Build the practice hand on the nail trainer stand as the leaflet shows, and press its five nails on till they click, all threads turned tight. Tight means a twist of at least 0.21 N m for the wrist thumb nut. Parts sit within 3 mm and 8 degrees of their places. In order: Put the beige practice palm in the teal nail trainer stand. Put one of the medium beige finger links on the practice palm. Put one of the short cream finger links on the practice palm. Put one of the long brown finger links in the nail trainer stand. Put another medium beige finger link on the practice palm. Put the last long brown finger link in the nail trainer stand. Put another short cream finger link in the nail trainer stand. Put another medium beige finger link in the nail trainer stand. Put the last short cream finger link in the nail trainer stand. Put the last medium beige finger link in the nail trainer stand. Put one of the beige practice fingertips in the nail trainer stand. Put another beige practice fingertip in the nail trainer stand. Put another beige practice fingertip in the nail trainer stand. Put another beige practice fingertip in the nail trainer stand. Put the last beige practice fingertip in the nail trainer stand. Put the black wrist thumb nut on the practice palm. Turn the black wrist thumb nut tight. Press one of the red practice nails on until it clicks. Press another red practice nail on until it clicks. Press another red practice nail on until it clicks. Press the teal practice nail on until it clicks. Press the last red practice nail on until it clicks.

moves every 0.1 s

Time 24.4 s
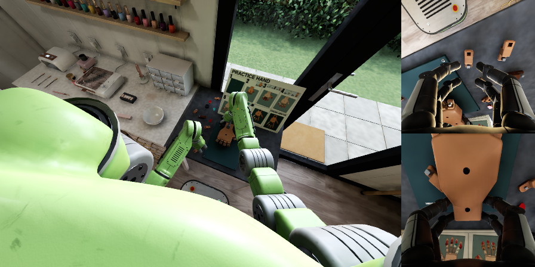C563 R545687358501600499407501538049t518466645i518531645m482529645r482468645e548617283 L496686325510599510432500573028t518522646i518478647m482478647r482522647e450625254

R501519498
R501520498
R501520498
Ri500458482
hold
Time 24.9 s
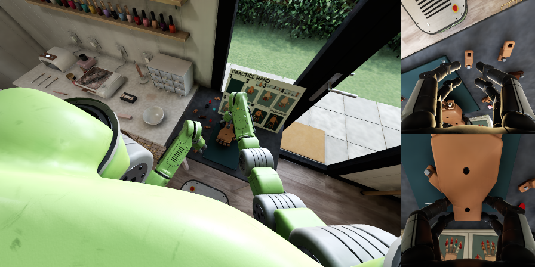C563 R545687359501600500408501538049t518466645i518531644m482529644r482468645e548617284 L496686325510599510432500573028t518522646i518478647m482478647r482522647e450625254

hold
R500513499
R499492500501500500500
R500483499
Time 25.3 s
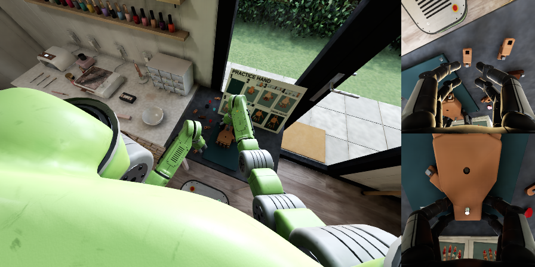C564 R545691356501600498408502538049t518466645i518531645m482530645r482469645e547619280 L496686323510599509432500573028t518522646i518478647m482478647r482522647e449624251

R500477499502500499500
R500477499
R499480500501500499500
R500487500
